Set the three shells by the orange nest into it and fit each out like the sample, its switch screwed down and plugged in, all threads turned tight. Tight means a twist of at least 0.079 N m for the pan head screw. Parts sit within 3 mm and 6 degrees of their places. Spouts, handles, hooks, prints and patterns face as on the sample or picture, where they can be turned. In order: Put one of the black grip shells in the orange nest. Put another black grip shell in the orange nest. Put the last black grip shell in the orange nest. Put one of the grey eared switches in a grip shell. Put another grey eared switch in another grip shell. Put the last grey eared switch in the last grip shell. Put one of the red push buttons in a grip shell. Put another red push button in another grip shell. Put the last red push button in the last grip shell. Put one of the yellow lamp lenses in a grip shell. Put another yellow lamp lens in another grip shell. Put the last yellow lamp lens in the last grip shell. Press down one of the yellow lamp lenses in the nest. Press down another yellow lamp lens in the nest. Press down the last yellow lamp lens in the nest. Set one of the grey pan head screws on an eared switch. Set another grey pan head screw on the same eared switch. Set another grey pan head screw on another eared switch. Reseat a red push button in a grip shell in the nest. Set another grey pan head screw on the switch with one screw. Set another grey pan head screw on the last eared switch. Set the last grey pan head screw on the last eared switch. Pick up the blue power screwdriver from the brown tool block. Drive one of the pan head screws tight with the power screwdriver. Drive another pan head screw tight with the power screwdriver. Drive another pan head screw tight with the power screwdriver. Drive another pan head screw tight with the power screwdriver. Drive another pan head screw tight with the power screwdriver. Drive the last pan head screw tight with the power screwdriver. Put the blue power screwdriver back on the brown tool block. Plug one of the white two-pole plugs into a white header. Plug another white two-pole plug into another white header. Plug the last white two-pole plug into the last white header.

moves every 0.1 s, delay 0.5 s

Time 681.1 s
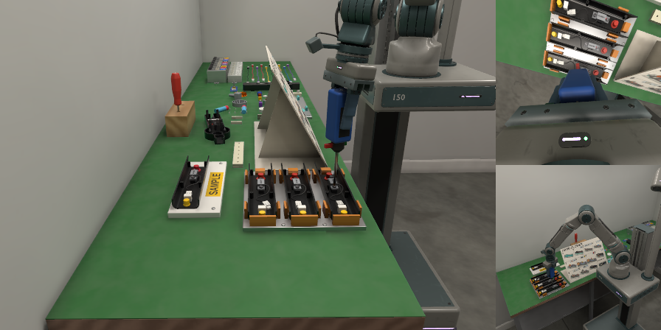C524 R546566450486599495463500593042e593446500

R500491514500509500500
R500497519500513500500
R499501519500512500500
R499500515500510500500
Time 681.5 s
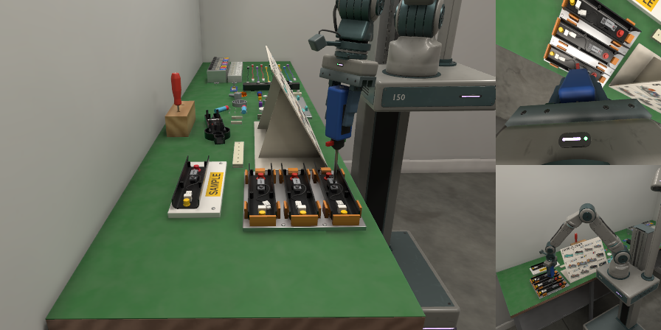C524 R546564450488599493447500585042e591444503

R500500510500507499500
R500500506500504500500
R500500503500502500500
hold
